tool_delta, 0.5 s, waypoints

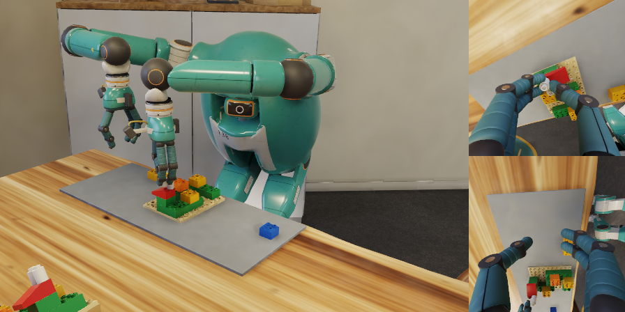R -291 428 1229, 0 100 0, 61 0 79, 45, tips 0 -31 145, 12 30 147, -12 30 146. L -152 446 1026, 3 100 -5, -42 6 90, 5, tips 0 11 146, 12 -10 146, -12 -12 147. Base. Camera 552, 1 36 93, 100 -3 0

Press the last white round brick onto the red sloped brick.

R500500500499499500499t500500500i500500500m500500500 L500501503500500500495t500496499i500502500m500505499 B499500500
